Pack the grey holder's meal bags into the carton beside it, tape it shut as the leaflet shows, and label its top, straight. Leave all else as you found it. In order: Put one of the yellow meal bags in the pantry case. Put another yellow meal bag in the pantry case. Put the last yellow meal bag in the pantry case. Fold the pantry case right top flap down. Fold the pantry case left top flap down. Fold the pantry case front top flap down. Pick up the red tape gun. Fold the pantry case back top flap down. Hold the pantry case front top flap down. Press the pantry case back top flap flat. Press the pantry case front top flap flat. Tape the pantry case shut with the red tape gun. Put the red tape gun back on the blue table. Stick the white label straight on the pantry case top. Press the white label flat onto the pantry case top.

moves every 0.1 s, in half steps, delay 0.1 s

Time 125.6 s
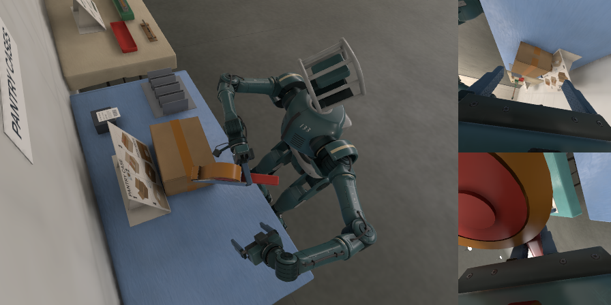C554 R540706365529534410502593536022e519700489 L540729332463566565414503448110e628707325

R492532552534486529500
R486530555534486529500
R479526561536488529500
R473522564536492527500
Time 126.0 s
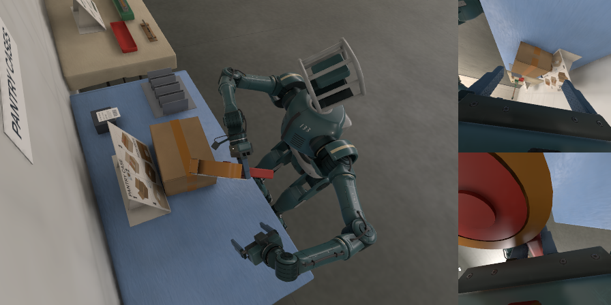C554 R538713376528561426478579557022e520694491 L540729332463566565414503448110e628707325

R467518570538494527500e513456515
R462514573538494527500e515454515
R462506575538496527500e517456515
R460502577538498525500e517462515
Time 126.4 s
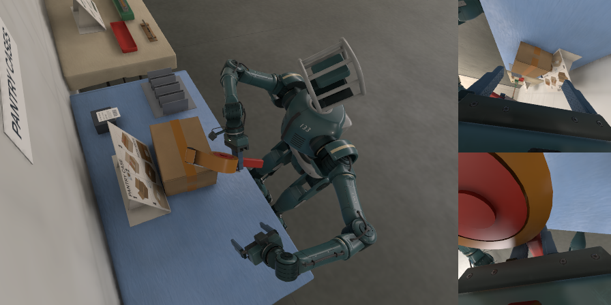C554 R531717391518583447461555574022e522685494 L540729332463566565414503448110e628707325

R463498567533500520500e515468513
R470496554525502516500e513474515
R479496537517502511500e509482511
R488496523509500509500e506490506
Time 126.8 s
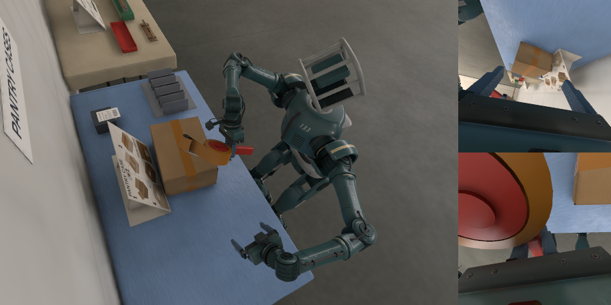C554 R523718405505595469455530584022e525678496 L540729332463566565414503448110e628707325

R495496510504500504500e504494504
Re502496504
R500498500498500502500
R500498500
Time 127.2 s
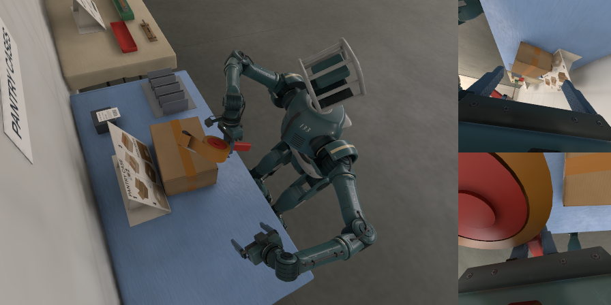C554 R521718408502596474454524585022e526677497 L540729332463566565414503448110e628707325

hold
hold
L500500500
R500498500498500502500
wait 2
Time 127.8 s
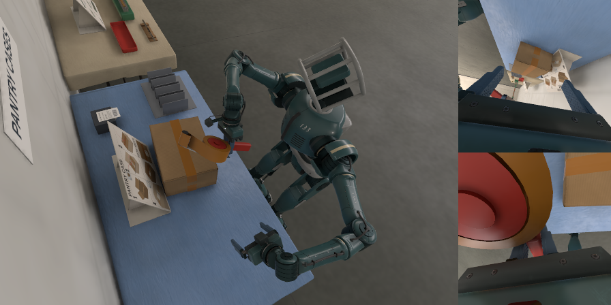C554 R521718408501596473454524585022e526677497 L540729332463566565414503448110e628707325

hold
B501501504
B504503517
B507506535
B510509551
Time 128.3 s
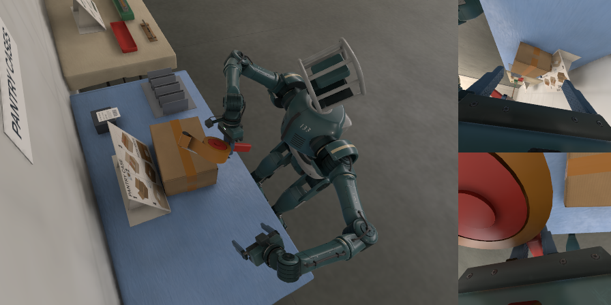C554 R522718406502596473452525584022e524677495 L542729330462566564415503447110e630707325

R502498496 B512511560
B513511562
B512510559
B510508548
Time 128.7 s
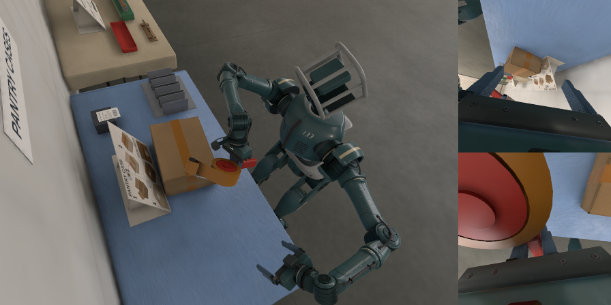C554 R530718383506596474438525575022e517677472 L563729312451566557426503433110e651707322

B507506534
B503503515
hold
hold
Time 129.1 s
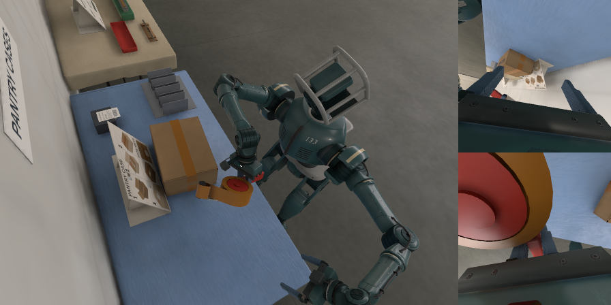C554 R537718370509596475431524568022e515677457 L577730302445566552433503426110e663707322

hold
hold
R499550504512500496500
R496602511524500492500
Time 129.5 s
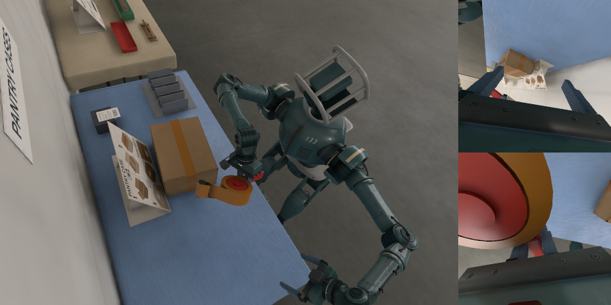C554 R536718370509596474431525568022e515677457 L576729303445566552433503426110e663707322

R495628513530500490500
R496620511528500489500e494556461
R496620511530498490500e499562457
R496618511530498490500e505564455
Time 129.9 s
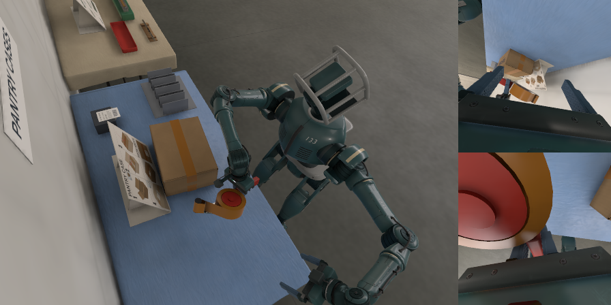C554 R535742373516599495433515572022e513689450 L576729303445566552433503426110e663707322

R496616509527500491500e509568454
R498616512525500490500e513570456
R500610511519500495500e513566466
R502602507510500497500e509562478
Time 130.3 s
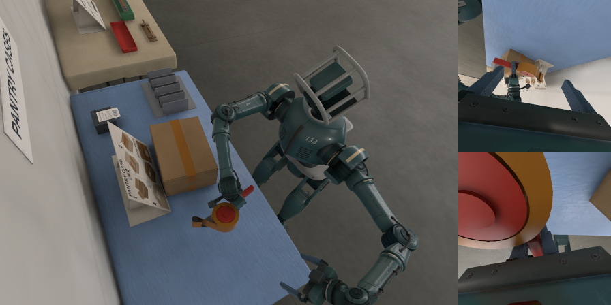C554 R535769376524595518433503574022e515704440 L576730303445566552433503426110e663707322

R504594506502500501500e504550489
R504590506e505546493 Le500504500
R505584504e504546495
R505578504e507544494
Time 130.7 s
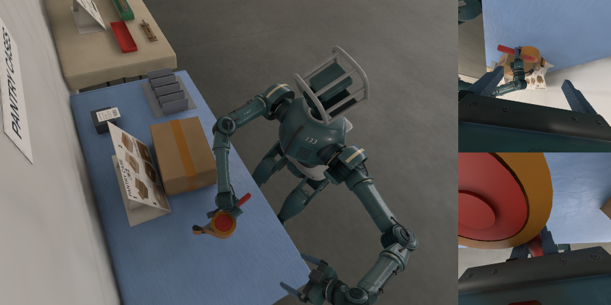C554 R535790377525594524432500574022e517716436 L576729303445566552433503426110e663708322

R504566501e507538492
R500554500e507532494
R498540499e507524494
R498528499e506516496
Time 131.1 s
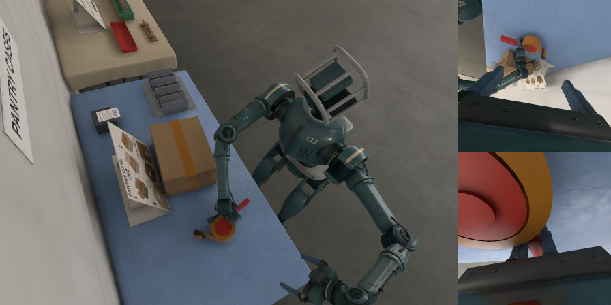C554 R536806378525594523432500574022e519726435 L577730303445566552433503426110e663708322

R500516500e503510497
Re498502499
hold
hold
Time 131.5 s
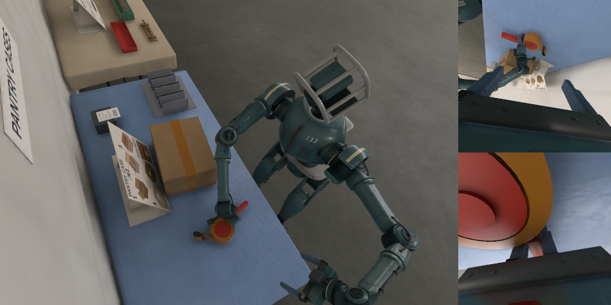C554 R536810378525594523432500574022e520728434 L576729303445566552433503426110e663707322

hold
hold
R500500500500500500534
hold
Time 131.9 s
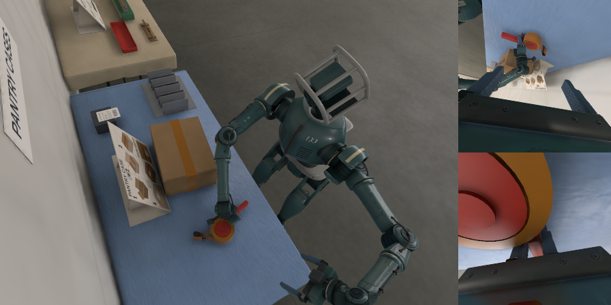C554 R536810378525594523432500574022e520728435 L576729303445566552433503426110e663708322

hold
hold
hold
hold
